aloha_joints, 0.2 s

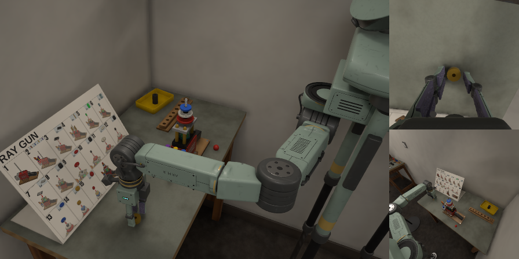R joints -89 96 95 85 83 87 -8, 624 417 803, -1 0 -100, -22 98 0, 40. Torso joints 614. Base. Camera 244 870 1571, 33 -72 -61, -89 -45 6
[-1.547, 1.683, 1.651, 1.485, 1.450, 1.510, -0.148, 0.33, 0.614, 0.000, 0.000, 0.000]

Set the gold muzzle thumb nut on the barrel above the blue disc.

[-1.552, 1.670, 1.661, 1.495, 1.465, 1.489, -0.152, 0.31, 0.614, 0.000, 0.000, 0.000]
